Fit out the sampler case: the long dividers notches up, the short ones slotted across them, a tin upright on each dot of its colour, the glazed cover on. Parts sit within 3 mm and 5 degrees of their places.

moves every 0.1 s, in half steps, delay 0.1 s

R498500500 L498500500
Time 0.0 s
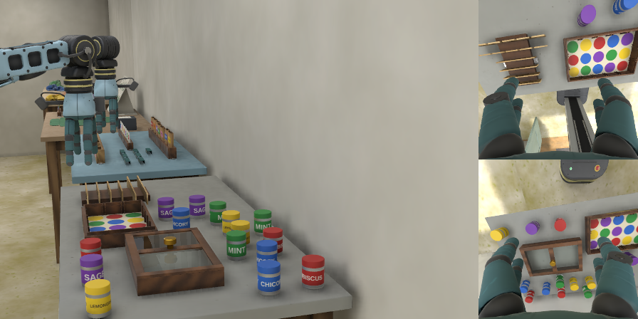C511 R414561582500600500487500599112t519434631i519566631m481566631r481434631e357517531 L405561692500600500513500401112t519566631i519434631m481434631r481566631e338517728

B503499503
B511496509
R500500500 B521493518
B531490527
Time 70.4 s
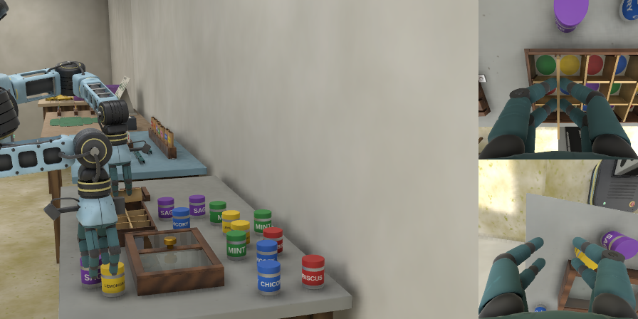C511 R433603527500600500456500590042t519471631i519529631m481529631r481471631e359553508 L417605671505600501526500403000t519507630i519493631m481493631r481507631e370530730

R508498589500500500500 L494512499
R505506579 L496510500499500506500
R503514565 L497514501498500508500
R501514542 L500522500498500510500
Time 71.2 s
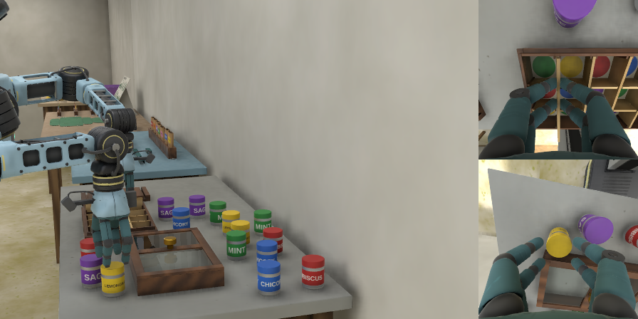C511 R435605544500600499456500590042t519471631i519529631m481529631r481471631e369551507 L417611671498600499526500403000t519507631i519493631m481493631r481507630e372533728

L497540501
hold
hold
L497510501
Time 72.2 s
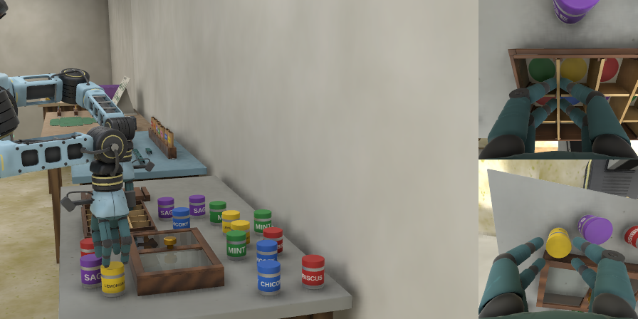C511 R435605544500600500456500590042t519471631i519529631m481529631r481471631e369551507 L417616671499600499526499403000t519507630i519493630m481493631r481507630e373535728

R499530502e500504500
R499530502e502504501
R499522502e500502500
Re502500501
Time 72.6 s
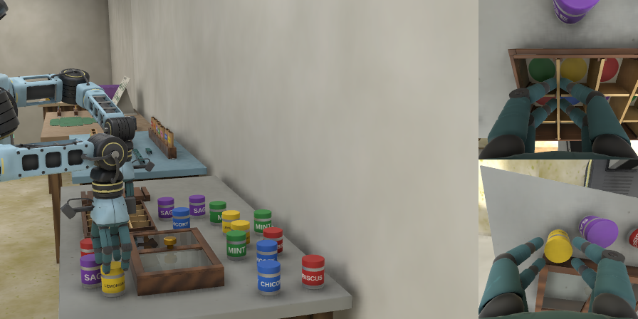C511 R435609544500600500456500590042t519471631i519529631m481529631r481471631e369551507 L417616671499600499526499403000t519507630i519493630m481493631r481507630e373536728

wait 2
Lt500487494i500523487m500523486
hold
Rt500505500i500495500m500495500r500505500 Lt500490495i500517491m500518490r500483491
R502502501 Lt500497498i500506497m500506497r500494497
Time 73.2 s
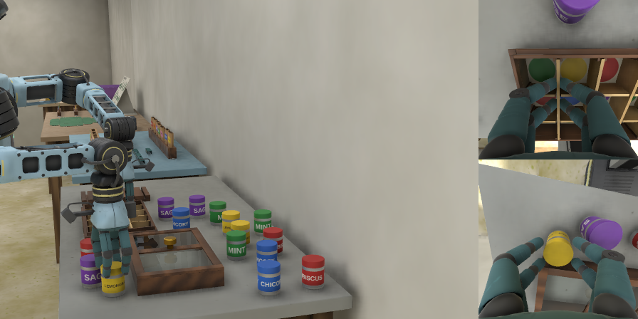C511 R435611544500600500456500590042t519471631i519529631m481529631r481471631e369551507 L417616671499600499526499403000t519507630i519493630m481493631r481507630e373536728

R502504501t500505500i500495500m500495500r500505500 L499506502t500501500i500499500m500499500r500501500
R502506501t500505500i500495500m500495500r500505500 L499504502t500503500i500497500m500497500r500503500
Rt500505500i500495500m500495500r500505500 L499498502t500505500i500495500m500495500r500505500
Rt500499500i500499500m500499500r500505500 L497470501t500517500i500482500m500482500r500517500
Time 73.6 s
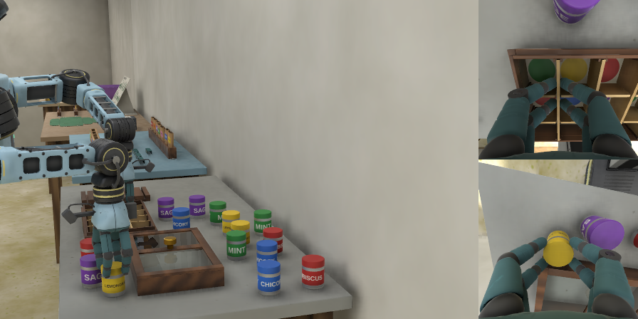C511 R435612544500600500456500590031t519477631i519524631m481524631r481477631e369551507 L417617671499600499526499403002t519509630i519491631m481491631r481510631e373536728

R497494501t500503499i500495499m500495499r500504499 L497440503500496500500t500520500i500481500m500480500r500519500
R497472501501498498500t500508497i500487496m500487496r500511496 L494414517500486500500t500514500m500485500
R497442501501492498500t500510497i500485495m500485495r500514495e495506502 L489404539502476501500i500493500r500507500
R498414505501478498500e502502501 L481422575500468500500
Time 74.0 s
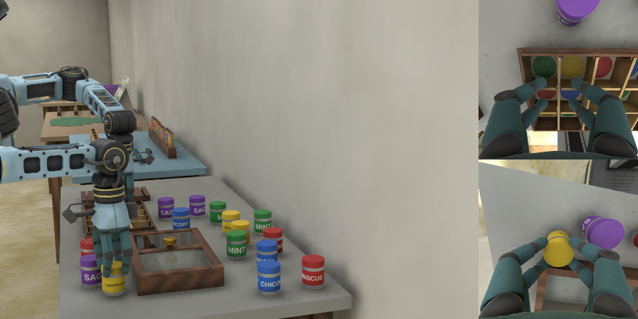C511 R435611544500600500456500590028t519478631i519522631m481522631r481479631e369551507 L417610672499600499528500404038t519528630i519473631m481473631r481527631e371533729

R496398514500464500500t500509497i500485495m500485495r500514495e513498500 L472452608501464498500t500501501
R494402537500454500500t500511496i500483494m500484494r500516494e530496501 L467478630501462498500
R491416564497450501500t500512496i500482493m500482493r500518493 L467492639502462501500
R490444588500448500500i500480493m500481493r500518493 L466498641502462501500
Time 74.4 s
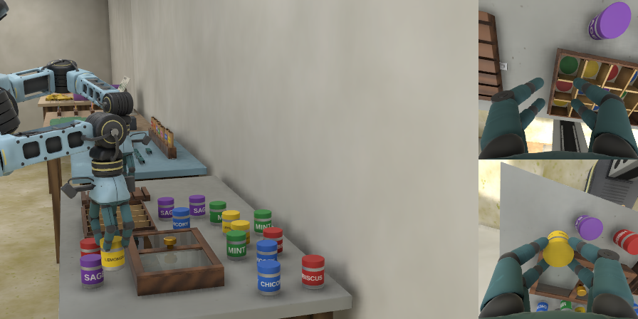C511 R435598546501600500446500584027t519479630i519522631m481522631r481479631e370551507 L414600683500600499543499410042t519529631i519471631m481471631r481529631e360528738

R489468605499446502500 L465502638502464501500
R490486614500446500500i500481493 L468504622503470499500
R488496618500448500500 L475506598503476499500
R485500619502448501500 L483506565
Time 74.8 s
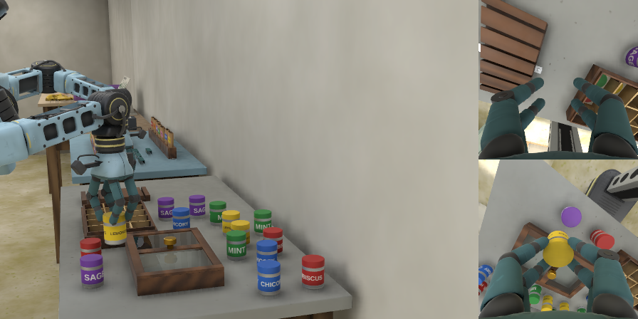C511 R434589561500600499422501562025t520480630i519521631m481521631r481480631e381547508 L409599707500600499562499421042t519530631i519471631m481471631r481529631e345529747

R483500618502448501500
R481502619502448501500
R481502619502448501500
R478500620502448501500
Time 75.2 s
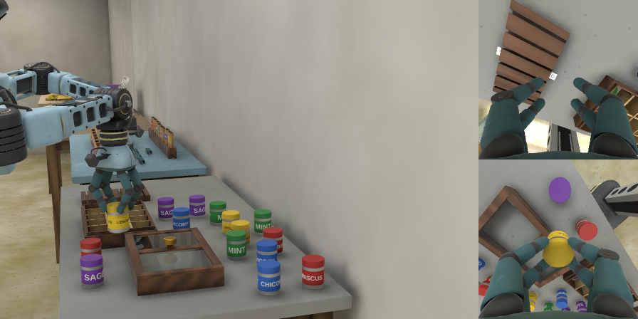C511 R432589578501600499409501541025t520480630i519521631m481521631r481480631e398540513 L407600715500600500567500425042t519530631i519471631m481471631r481529631e339530748

R476500619502446501500
R475500618502446501500e598450589
R475502618502448501500 Le501494498
R473504617502448501500
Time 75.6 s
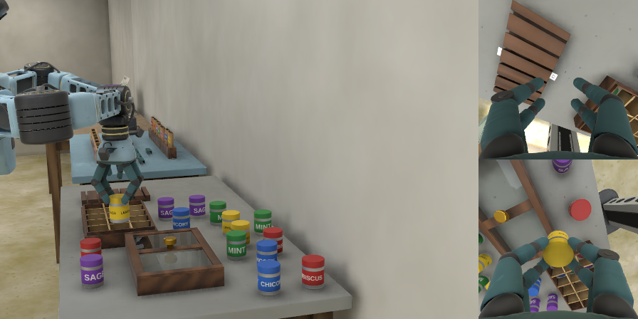C511 R429589596500600499401500513025t520480630i519521631m481521631r481480631e415533524 L407600716500600500567500425042t519530631i519471631m481471631r481529631e339530748

R474508615502450501500
R475518603502456501500
R479526585504466500500
R486524555503478499500
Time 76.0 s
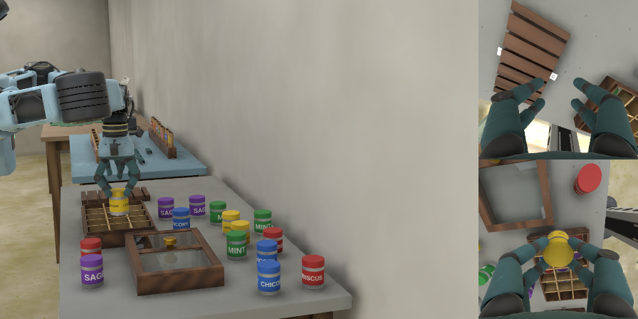C511 R425590617500600498402500482025t520480630i519521631m481521631r481480631e428527542 L407600716500600500567500425042t519530631i519471631m481471631r481529631e340530748

R491516529
hold
Rt499507499i501487496m501487496r501513496
R499500502502500501500i501487496m501487496r501513496
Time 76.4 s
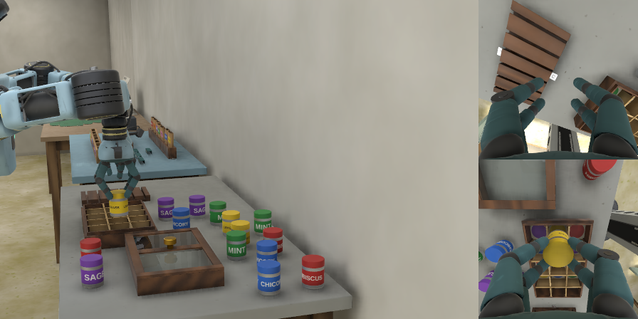C511 R423594624501600499404500473025t520480630i519521631m481521631r481480631e431527549 L407600716500600500567500425042t519530631i519471631m481471631r481529631e339530748

Ri501487496m501487496r501513496
Rt499508498i501487496m501487496r501513496
R498500499
hold
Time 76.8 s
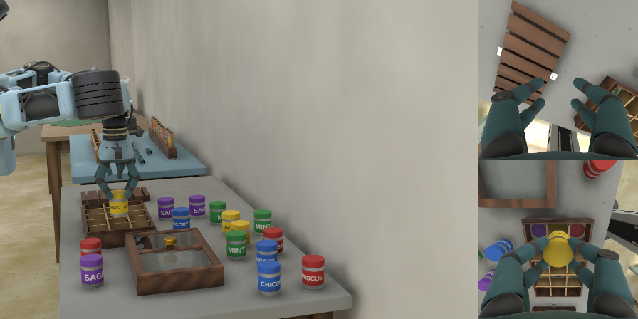C511 R424594624500600500404500472026t519479631i519521631m481521631r481479631e431527549 L407600716500600500567500425042t519530631i519471631m481471631r481529631e339530748

Ri501487496m501487496r501513496
Ri501487496m501487496r501513496
Ri501487496m501487496r501513496
R499500497i501487496m501487496r501513496
Ri501487496m501487496r501513496 L499498497
Ri501487496m501487496r501513496
Ri501487496m501487496r501513496
Ri501487496m501487496r501513496
Ri501487496m501487496r501513496
Ri501487496m501487496r501513496
Ri501487496m501487496r501513496
R499508497i502487496m502487496r502513496
R499522497i502487496m502487496r502513496e502502501
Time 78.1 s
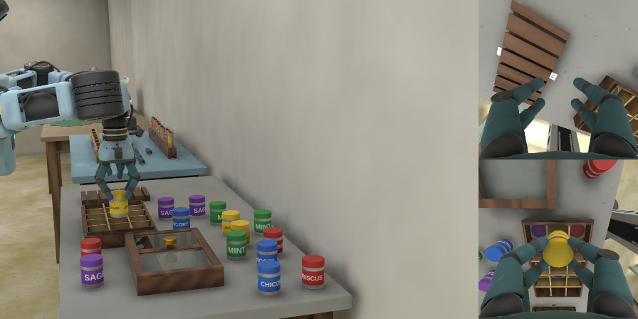C511 R424594624500600500404500473026t519479631i519521631m481521631r481479631e431527549 L407600715500600500567500425042t519530631i519471631m481471631r481529631e340530748

R501538498i502487496m502487496r502513495e504508506
R501548498i502487496m502487496r502513495
R500556500i502487496m502487496r502513495
R498558499t499509497i502485495m502485495r502515495
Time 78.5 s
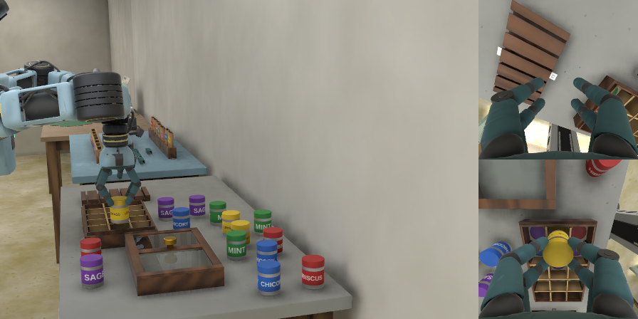C511 R424599624500600500404500473026t519479631i519521631m481521631r481479631e432528550 L407600715500600500567500425042t519530631i519471631m481471631r481529631e340529748

R496554498t499511496i502483494m502483494r502517494
R496546498t499512496i502481493m502481493r502519493
R498534499i502481493m502481493r502519493
Rt499509497i502484494m502484494r502516494
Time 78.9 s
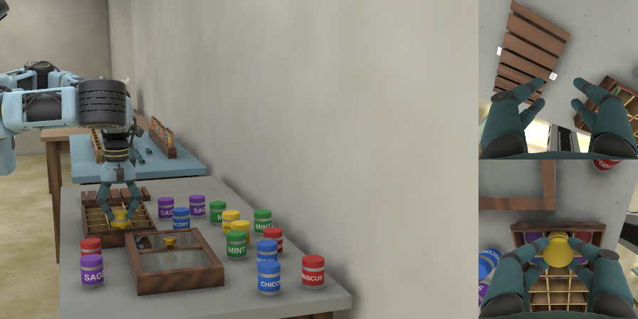C511 R424607624500600500404500473025t519480631i519521631m481521631r481479631e433532551 L407600715500600500567500425042t519530631i519471631m481471631r481529631e340529748

Rt499507498i502487496m502487496r502513496
Ri502487496m502487496r502513496
Rt499509498i502485495m502485495r502515495
Rt499510497i502483494m502483494r502517494
Rt499512496i502481493m502481493r502519493
Rt500506498i501490497m501490497r501510497
R499500497t500499500i500501500m500501500r500499500
R499498497t500497500i500502500m500502500r500498500
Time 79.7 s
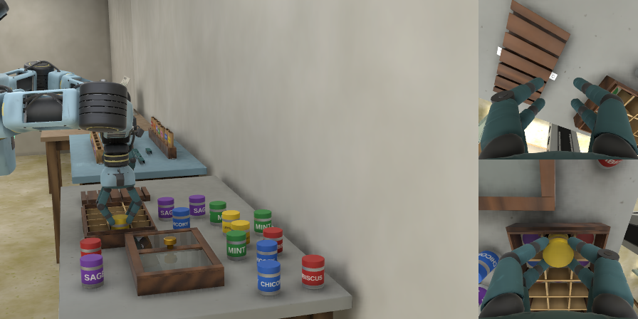C511 R424610624500600500404500473026t519479630i519521631m481521631r481479631e433533551 L407600715500600500567500425042t519530631i519471631m481471631r481529631e340529748

Rt500496500i500504500m500504500r500496500
R501484498t500493500i500506500m500506500r500493500
R502458496t499494500i500507500m500506500r500493500
R519442482500506500500i500504500m500504500r500496500
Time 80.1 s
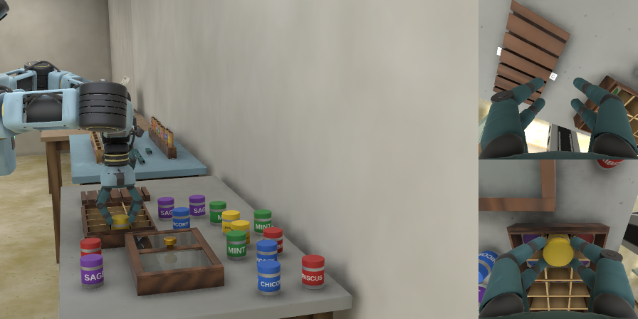C511 R424609624500600500404500473037t519473631i519527631m481527631r481473631e433533551 L407600715500600500567500425042t519530631i519471631m481471631r481529631e340529748

R546444457500512500500e473478444
R572458434500518500500
R590474418500520500500
R600488412500522500500
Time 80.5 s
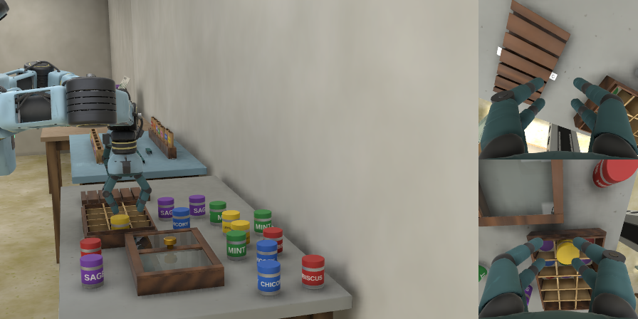C511 R432600617500600500402500479043t518470631i519529631m481529631r481471631e429530544 L407600715500600500567500425042t519530631i519471631m481471631r481529631e340530748

R602496408500524500500
R604500407498524499500
R602500406498524499500
R605500405498524499500
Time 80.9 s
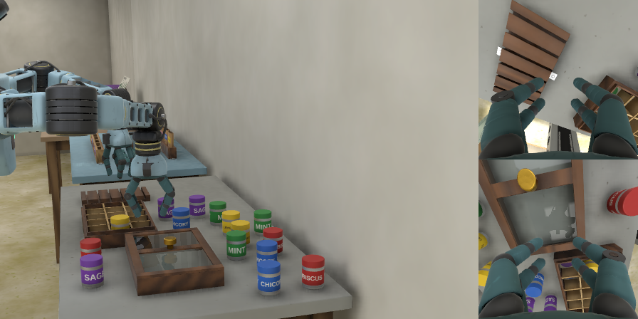C511 R448599603500600501400500491043t518470631i519529631m481529631r481471631e423532533 L407600715500600500567500425042t519530631i519471631m481471631r481529631e340530748

R604500407498524499500e481502478
R604500407499524497500
R603500409499522497500
R594502415499520497500
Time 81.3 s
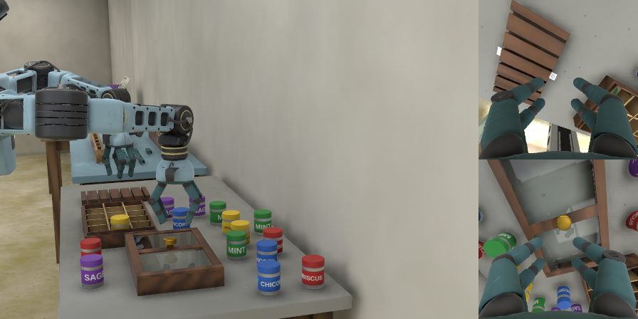C511 R465599588499600501400499504043t518470631i519529631m481529631r481471631e419534528 L407600715500600500567500425042t519530631i519471631m481471631r481529631e340529748

R580504427498516499500
R557504447496512498500
R534502469
hold
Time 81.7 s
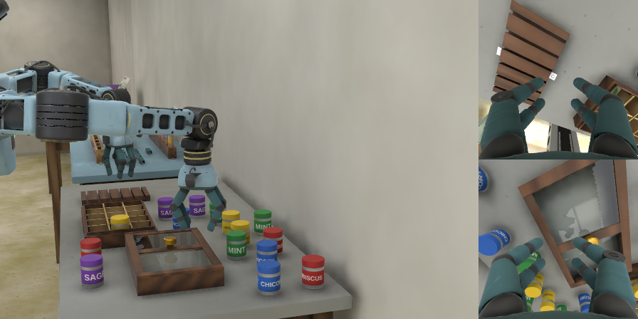C511 R477600578499600500401499513043t518470631i519529631m481529631r481471631e419534528 L407600715500600500567500425042t519530631i519471631m481471631r481529631e340529748

R504500495499502497500
hold
hold
R498500499
B503497501
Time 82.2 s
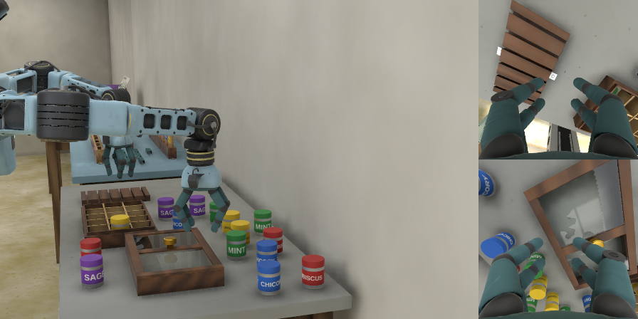C511 R478600577500600500401500514043t518470631i519529631m481529631r481471631e420534529 L407600715500600500567500425042t519530631i519471631m481471631r481529631e340529748

B511489504
B522479509
B532469513
B538463515
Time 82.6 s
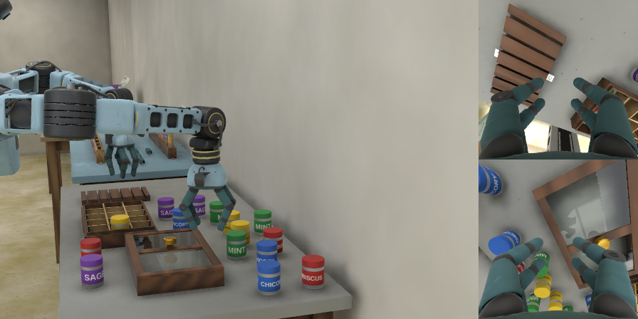C511 R484599577501600500401501513043t518470631i519529631m481529631r481471631e427534528 L411600714501600500568499426042t519530631i519471631m481471631r481529631e344529746

B539462516
B536466515
B529473512
B518482507
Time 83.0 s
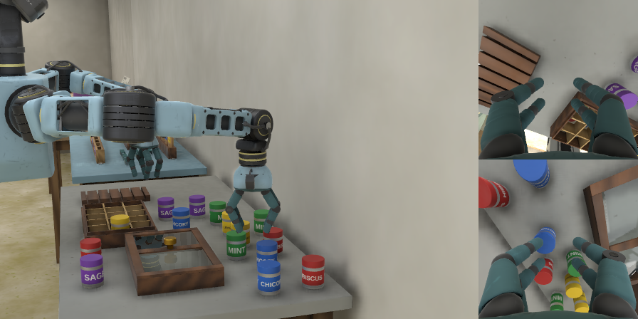C511 R509601576500600500400500508043t518470631i519529631m481529631r481471631e452534525 L429600710500600500571500429042t519530631i519471631m481471631r481529631e360529739

B507493503
hold
hold
hold
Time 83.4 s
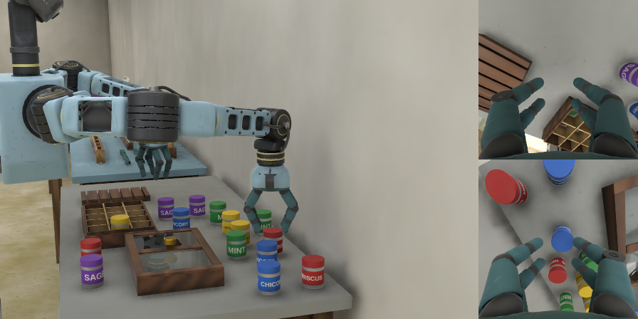C511 R515600576500600500400500507043t518470631i519529631m481529631r481471631e460534524 L434600709500600500572500431042t519530631i519471631m481471631r481529631e364529737

hold
hold
hold
hold
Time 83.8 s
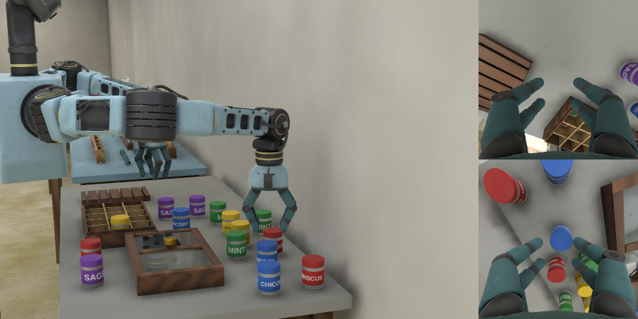C511 R515600576500600500400500507043t518470631i519529631m481529631r481471631e460534524 L434600709500600500572500430042t519530631i519471631m481471631r481529631e364529737

hold
hold
R496512500
R492526498
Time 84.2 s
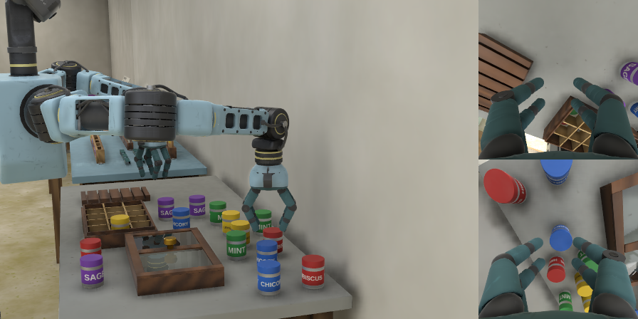C511 R515600576500600500400500507043t518470631i519529631m481529631r481471631e460534524 L434600709500600500572500430042t519530631i519471631m481471631r481529631e364529737

R489538499
R489544499
R492546498
R494542499
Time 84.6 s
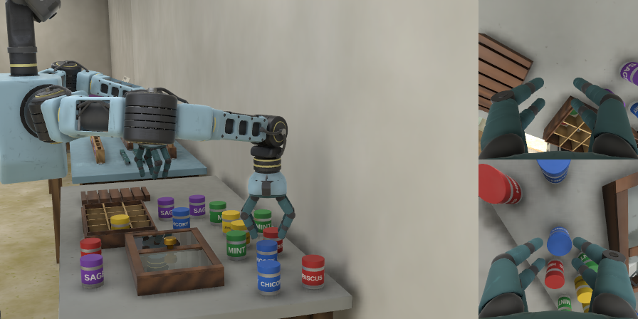C511 R514605576500600500400500507043t518470631i519529631m481529631r481471631e460536524 L434600709500600500572500430042t519530631i519471631m481471631r481529631e364529737

R496530498
hold
hold
hold
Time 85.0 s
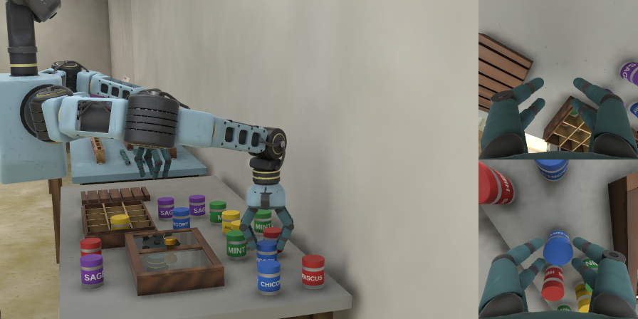C511 R514611576500600500400500507043t518470631i519529631m481529631r481471631e460537524 L434600709500600500572500430042t519530631i519471631m481471631r481529631e364529737

hold
Rt500504500i500495500m500495500r500505500
R498502499
Rt500504500r500505500
R498502499t500504500i500495500m500495500r500505500
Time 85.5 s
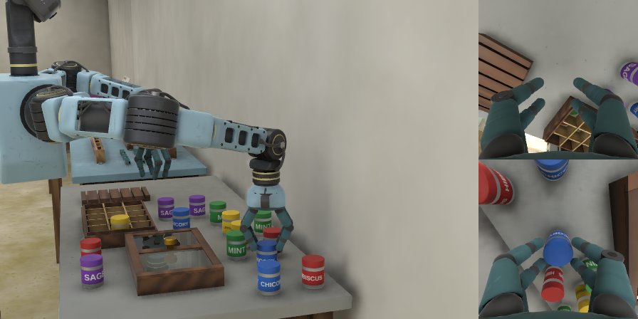C511 R514611576500600500400500507037t518473631i519526631m481526631r481474631e460537524 L434600709500600500572500430042t519530631i519471631m481471631r481529631e364529737

Rt500504500i500495500r500505500
R497494501t500504500m500495500r500505500
R497472501t500504500i500501500m500501500r500499500
R494444503500498500500t500503499i500493498m500493498r500507498
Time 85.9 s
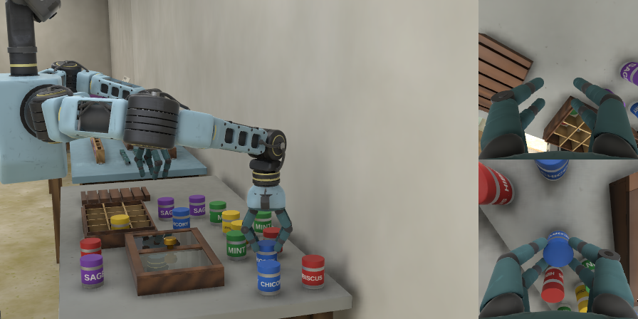C511 R514611576500600500400500507029t518477631i519523631m481523631r481477631e460537524 L434600709500600500572500430042t519530631i519471631m481471631r481529631e364529737

R481412514500494500500t500507498i500485495m500485495r500515495
R462394527500492500500i500484495m500484495
R437400548500488500500t500508497i500484495m500484495r500516495
R416418566499488502500t500510497i500483495m500484495r500518494e496478498
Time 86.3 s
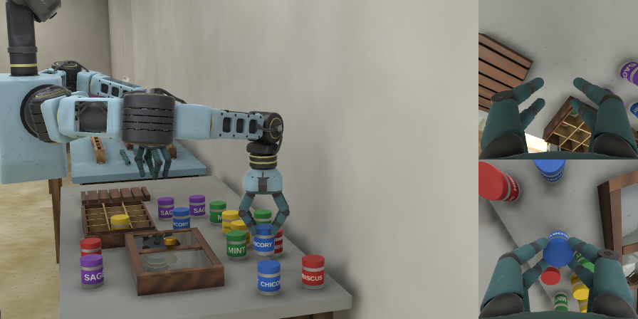C511 R511600578501600500400501505027t518478631i519521631m481521631r481478631e459535523 L434600709500600500572500430042t519530631i519471631m481471631r481529631e364529737

R399446579499486502500t500511496i500482493m500482493r500520492e506478510
R390468588499486502500e513482518
R385486590499486502500r500520493e517484523
R384496591501486503500t500510497e523482533
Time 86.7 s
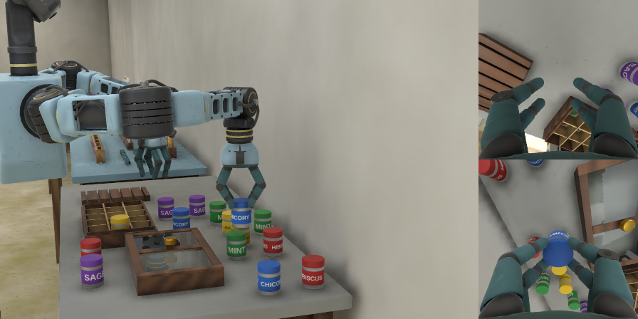C511 R498590589501600500400501498025t519479630i519521631m481521630r481479631e459532523 L434600709500600500572500430042t519530631i519471631m481471631r481529631e364529737

R381498592502486501500
R381500592502486501500
R381500592502486501500
R381502592501486503500
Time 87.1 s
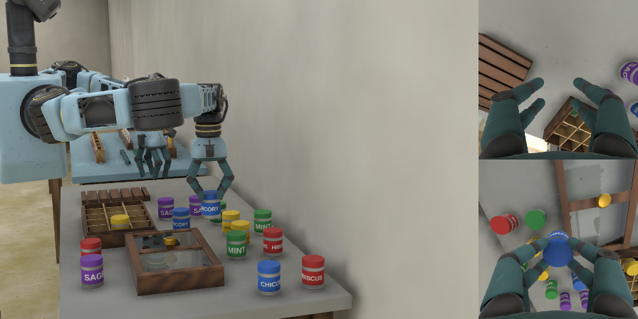C511 R482589602501600500400501491025t519479630i519521631m481521630r481479631e463529529 L434600709500600500572500430042t519530631i519471631m481471631r481529631e364529737

R380500594501486503500e539474595
R380502594501486503500e537472607
R380500594501486503500e531472618
R381502592502486501500e524476627
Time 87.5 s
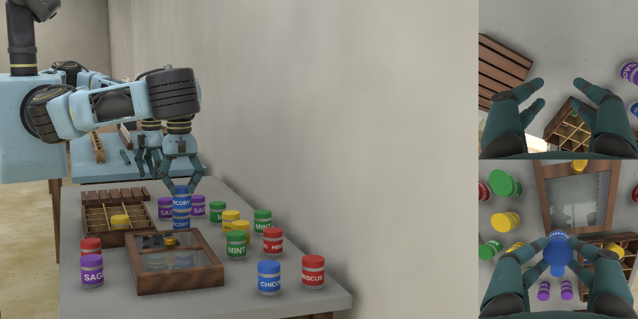C511 R461589618501600499401501483025t519479630i519521631m481521630r481479631e469525543 L434600709500600500572500430042t519530631i519471631m481471631r481529631e364529737

R381504592502488501500e516480632
R384510587502488501500e507488636
R400520575501490503500e500496621
R421528557501492503500
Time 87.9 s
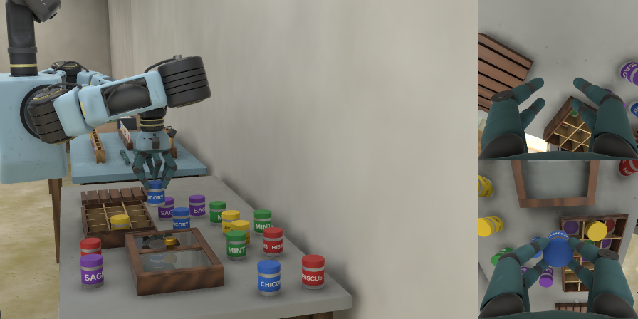C511 R444590633501600499403501476025t519479630i519521631m481521630r481479631e472522564 L434600709500600500572500430042t519530631i519471631m481471631r481529631e364529737

R450524537
hold
R487506507
R495502502
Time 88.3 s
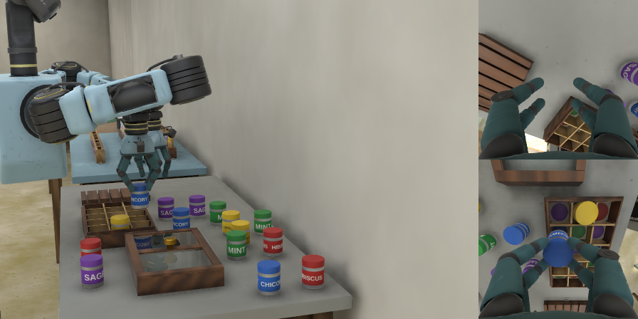C511 R434593640500600499404500473025t519479630i519521631m481521630r481479631e472522576 L434600710500600500572500430042t519530631i519471631m481471631r481529631e364530737

hold
R498500499502500501500
hold
hold
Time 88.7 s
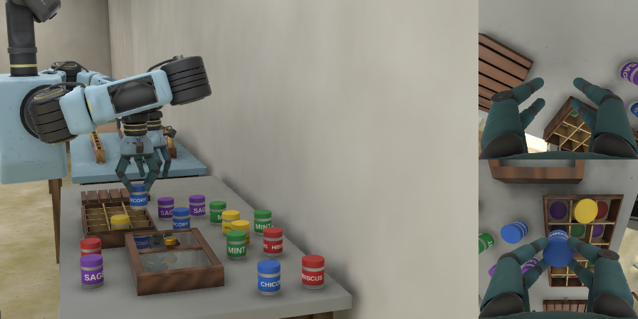C511 R433594641500600499404500473025t519479630i519521631m481521630r481479631e472523577 L434600710500600500572500430042t519530631i519471631m481471631r481529631e364530737

hold
R499514497
R499530497
R499546497
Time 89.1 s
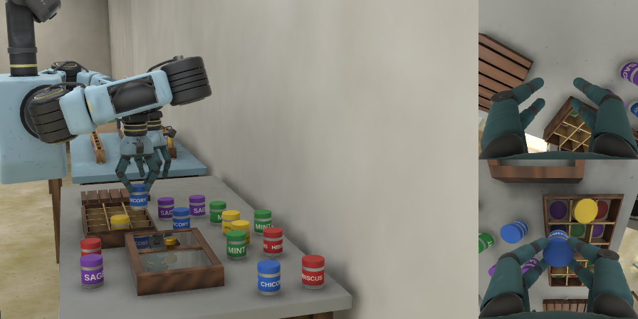C511 R433594641500600500404500473025t519479630i519521631m481521630r481479631e472523577 L434600710500600500572500430042t519530631i519471631m481471631r481529631e364530737

R498556499501500498500
R496558498
R496558498
R496550498
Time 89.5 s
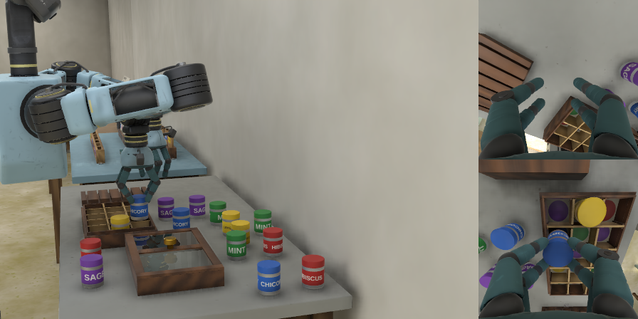C511 R433601641500600500404500473025t519479630i519521631m481521630r481479631e472527578 L434600710500600500572500430042t519530631i519471631m481471631r481529631e364530737

R499542497
R499526497
R499514497
hold
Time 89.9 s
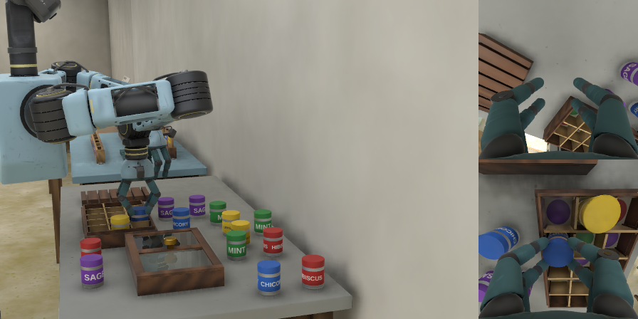C511 R433609641500600500404500473025t519479630i519521631m481521630r481479631e473531580 L434600710500600500572500430042t519530631i519471631m481471631r481529631e364530737

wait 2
R498500499t500505499i501491497m501491497r501510497
Rt500501500i500501500m500501500r500501500
R498498499t500498500i500502500m500502500r500498500
R499494497t500496500i500504500m500504500r500496500
R501472498t500493500i500506500m500506500r500493500
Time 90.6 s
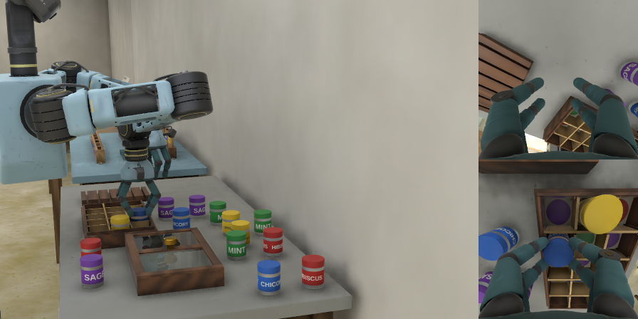C511 R433610641500600500404500473030t519477630i519523631m481523631r481477631e473531580 L434600710500600500572500430042t519530631i519471631m481471631r481529631e364530737

R513448498t500493500i500506500m500506500r500494500e498468483
R546440495t500496500r500496500
R583448493m500502500
R614466492
